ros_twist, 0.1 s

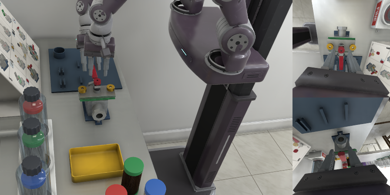R 458 -38 965, -3 62 -78, -100 -5 -1, 42. L 452 71 1032, 0 0 -100, 99 -14 0, 38. Base. Camera 607 945 1698, -28 -71 -65, -96 25 14

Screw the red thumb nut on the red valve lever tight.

right_twist: {linear: {x: 0.000, y: -0.048, z: 0.057}, angular: {x: 0.00, y: 0.00, z: 0.00}}
right_gripper: {position: 0.042}
left_twist: {linear: {x: -0.047, y: 0.096, z: 0.149}, angular: {x: 0.00, y: 0.00, z: 0.00}}
left_gripper: {position: 0.038}
cmd_vel: {linear: {x: 0.000, y: 0.000}, angular: {z: 0.00}}
